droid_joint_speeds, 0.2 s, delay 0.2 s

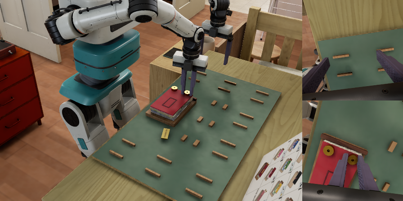R joints 115 -10 -125 89 -58 55 158, 385 74 74, 0 0 -100, 97 23 0, 23. L joints 92 76 -96 120 -91 87 -46, 374 342 106, 0 0 -100, 100 -1 0, 117. Torso joints 378. Base. Camera 863 -970 844, -43 69 -58, 84 54 1

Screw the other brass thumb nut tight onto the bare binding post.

[0.00, 0.00, 0.00, -0.01, 0.00, 0.01, -0.01, 0.70, 0.00, 0.00, 0.00, 0.00, 0.00, 0.00, 0.00, 0.09, 0.000, 0.000, 0.000, 0.00]
